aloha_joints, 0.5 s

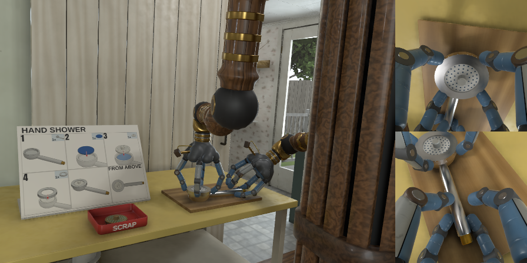R joints -24 3 21 70 52 -68 41, 571 3 43, 15 75 -64, 60 -59 -55, 38, tips 0 -29 179, 29 0 178, -1 28 178, -31 -1 179. L joints -3 2 -7 88 0 -88 -105, 547 157 55, 1 0 -100, 42 91 1, 85, tips 0 53 178, 52 0 178, -1 -52 178, -53 1 178. Torso joints 654. Camera -520 546 416, 94 -32 -13, -32 -95 6
[-0.056, 0.031, -0.129, 1.529, -0.001, -1.543, -1.824, 0.44, 0.000, 0.053, 0.178, 0.052, 0.000, 0.178, -0.001, -0.052, 0.178, -0.053, 0.001, 0.178, -0.410, 0.055, 0.365, 1.225, 0.902, -1.193, 0.717, 0.19, 0.000, -0.029, 0.179, 0.029, 0.000, 0.178, -0.001, 0.028, 0.178, -0.031, -0.001, 0.179, 0.654]

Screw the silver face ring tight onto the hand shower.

[-0.056, 0.031, -0.129, 1.529, -0.001, -1.545, -1.826, 0.36, 0.000, 0.037, 0.173, 0.030, 0.006, 0.171, 0.003, -0.030, 0.171, -0.029, -0.002, 0.171, -0.410, 0.056, 0.365, 1.223, 0.902, -1.189, 0.715, 0.20, 0.000, -0.031, 0.179, 0.031, 0.000, 0.179, -0.003, 0.030, 0.179, -0.024, 0.008, 0.176, 0.654]
